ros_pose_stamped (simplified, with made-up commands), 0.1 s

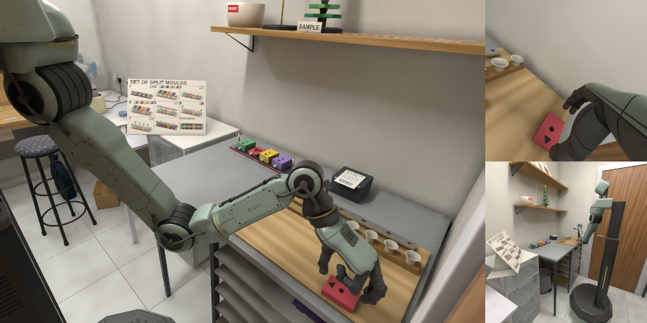R 423 -557 76, 0 -2 -100, 8 -100 2, 79, tips 20 7 149, 31 105 150, 9 105 150, -13 49 80. Base. Camera -36 -655 594, 64 60 -48, 70 -71 3
pose: {position: {x: 0.4229, y: -0.5574, z: 0.0757}, orientation: {x: 0.999, y: 0.039, z: -0.002, w: 0.008}}
gripper: {position: 0.0793}
thumb: {thumb_x: 0.0199, thumb_y: 0.0067, thumb_z: 0.1486}
index: {index_x: 0.0308, index_y: 0.1050, index_z: 0.1496}
middle: {middle_x: 0.0086, middle_y: 0.1052, middle_z: 0.1496}
ring: {ring_x: -0.0133, ring_y: 0.0486, ring_z: 0.0797}
base: {forward: 0.0000, left: 0.0000, turn_left: 0.000}

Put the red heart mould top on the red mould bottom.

pose: {position: {x: 0.4239, y: -0.5573, z: 0.0645}, orientation: {x: 0.999, y: 0.039, z: -0.002, w: 0.009}}
gripper: {position: 0.0796}
thumb: {thumb_x: 0.0199, thumb_y: 0.0065, thumb_z: 0.1486}
index: {index_x: 0.0308, index_y: 0.1052, index_z: 0.1497}
middle: {middle_x: 0.0086, middle_y: 0.1054, middle_z: 0.1496}
ring: {ring_x: -0.0132, ring_y: 0.0485, ring_z: 0.0796}
